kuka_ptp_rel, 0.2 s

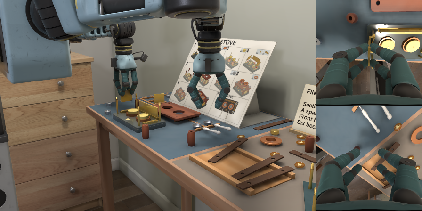R joints 106 63 -113 115 -87 80 -87, 433 -260 943, 0 0 -100, 73 -68 0, 33, tips 19 -25 131, 19 25 131, -19 24 131, -19 -24 131. L joints 71 45 -81 124 -104 94 -11, 367 117 913, 1 1 -100, 1 -100 -1, 0, tips 19 7 130, 19 -7 130, -19 -7 130, -19 7 130. Torso joints 699. Base. Camera -125 -928 1179, 49 83 -27, 85 -52 -3

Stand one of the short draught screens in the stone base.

R: PTP_REL {A1 -0.03, A2 0.06, A3 -0.02, A4 -0.06, A5 0.00, A6 -0.04, A7 -0.12}
R: GRIP(33.3)
L: PTP_REL {A1 -0.06, A2 -0.26, A3 -0.21, A4 -0.23, A5 -0.21, A6 -0.12, A7 0.07}
